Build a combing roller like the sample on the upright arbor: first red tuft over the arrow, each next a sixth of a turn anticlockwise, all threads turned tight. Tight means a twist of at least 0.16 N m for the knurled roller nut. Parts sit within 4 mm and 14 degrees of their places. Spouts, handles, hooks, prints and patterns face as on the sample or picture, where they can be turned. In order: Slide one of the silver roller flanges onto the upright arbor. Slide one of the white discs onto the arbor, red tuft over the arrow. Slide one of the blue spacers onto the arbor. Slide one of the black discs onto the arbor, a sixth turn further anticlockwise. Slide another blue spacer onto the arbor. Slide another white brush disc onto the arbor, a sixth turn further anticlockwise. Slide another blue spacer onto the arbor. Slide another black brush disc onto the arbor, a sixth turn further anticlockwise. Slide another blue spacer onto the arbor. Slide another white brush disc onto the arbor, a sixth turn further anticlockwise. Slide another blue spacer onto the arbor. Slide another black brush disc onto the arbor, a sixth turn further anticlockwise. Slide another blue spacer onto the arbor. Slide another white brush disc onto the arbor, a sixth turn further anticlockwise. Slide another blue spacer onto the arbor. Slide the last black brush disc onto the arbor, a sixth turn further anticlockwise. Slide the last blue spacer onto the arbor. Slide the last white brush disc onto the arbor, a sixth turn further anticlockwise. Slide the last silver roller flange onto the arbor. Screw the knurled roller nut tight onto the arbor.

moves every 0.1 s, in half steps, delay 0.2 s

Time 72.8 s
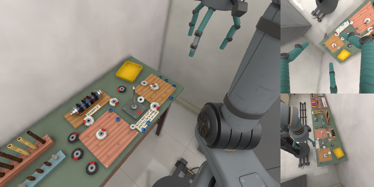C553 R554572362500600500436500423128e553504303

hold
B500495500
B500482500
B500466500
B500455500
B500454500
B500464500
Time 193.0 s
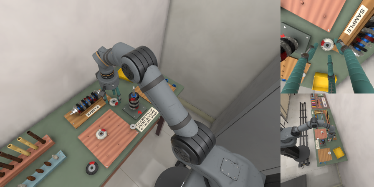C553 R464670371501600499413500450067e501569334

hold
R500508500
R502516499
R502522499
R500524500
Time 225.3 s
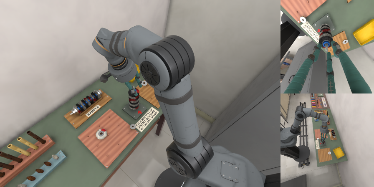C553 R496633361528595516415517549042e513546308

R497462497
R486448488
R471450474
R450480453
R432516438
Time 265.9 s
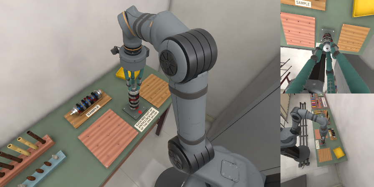C553 R494626360500600500491500600030e523543310

R498500501502602499500
R498500501502584499500
R498500501502560499510
R498500501502534499509
R498500501500514500500
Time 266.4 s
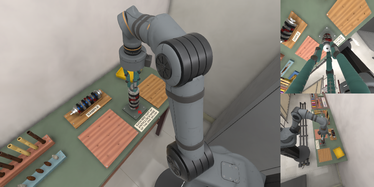C553 R494626360501600500578500563030e521544309

hold
hold
hold
hold
hold
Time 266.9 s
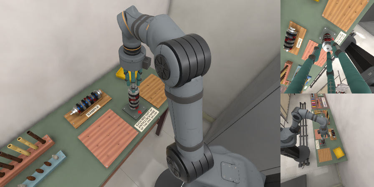C553 R494626360501600500584500555039e521544309

hold
R500500500500478500500
R500500500500452500500
R500500500500426500500
R500500500500406500500
R501500502500396500500
R500500500500394500500
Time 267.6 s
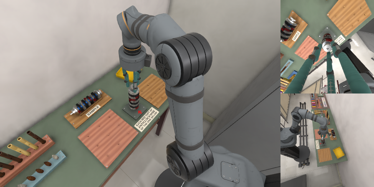C553 R494626360501600500555500584039e522543309

R500500500500396500500
R500500500500396500500
R500500500500394500500
R500500500499394498500
R500500500499394498500
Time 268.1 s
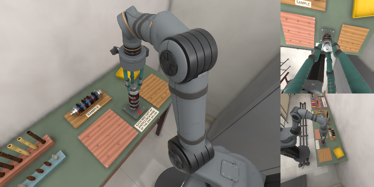C553 R494626360500600501461499592039e524542310

R500500500498394501500
R500500500498394501500
R500500500500396500500
R500500500500396500500e503498503
R500500500499394498500
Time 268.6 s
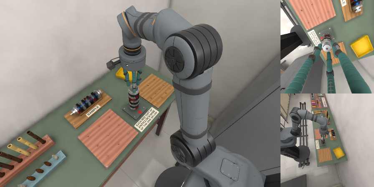C553 R494626360500600500402500517039e527541312

R500500500499394498500
R500500500500394500500
R501500502500394500500
R500500500499394498500
R500500500499396498500
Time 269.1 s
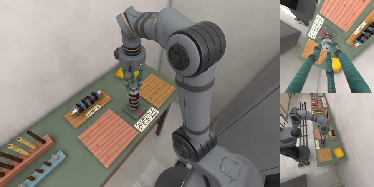C553 R494626360500600501431501428039e529540314

R500500500497396499500
R500500500498394501500
R500500500500394500500
R500500500500396500500
R500500500499396498500
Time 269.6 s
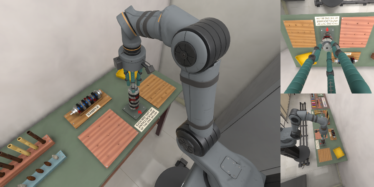C553 R494626360500600501522501403039e532540316

R500500500499394498500
R500500500500398500500
R500500500498416501500
R500500500498440501487
R500500500500466500500
